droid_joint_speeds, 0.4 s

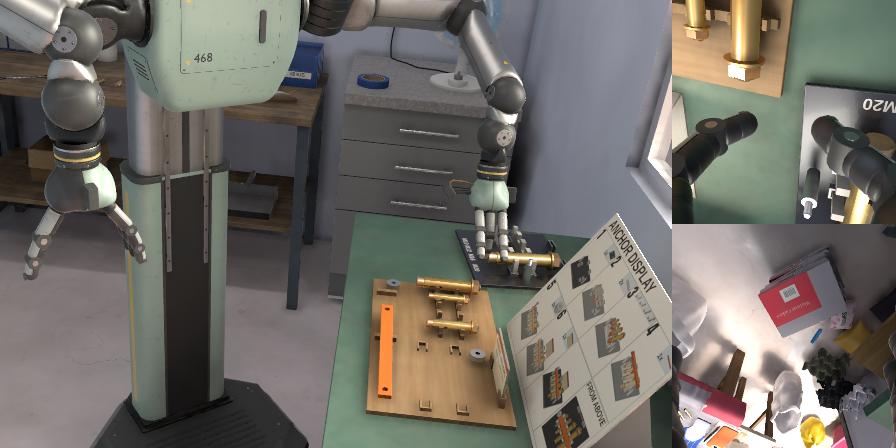R joints -31 118 22 132 -65 10 57, 381 -359 248, 0 0 -100, 0 100 0, 126, tips 0 -75 145, 23 74 147, 0 74 147, -23 74 147. L joints 62 85 -87 111 -55 -8 75, 425 437 95, 19 -12 -97, -78 58 -23, 33, tips 0 27 144, 23 -102 129, 0 -24 146, -23 -99 132. Torso joints 798. Camera 1330 -633 788, -72 54 -44, 57 82 8

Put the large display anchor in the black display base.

[0.00, 0.00, 0.00, 0.00, 0.00, -0.01, 0.00, 0.00, 0.000, 0.000, 0.000, 0.000, 0.000, 0.000, 0.000, 0.000, 0.000, 0.000, 0.000, 0.000, -0.02, -0.27, -0.05, 0.20, -0.04, -0.25, 0.29, 0.73, 0.000, 0.000, 0.000, 0.000, 0.000, 0.000, 0.000, 0.000, 0.000, 0.000, 0.000, 0.000, 0.002]
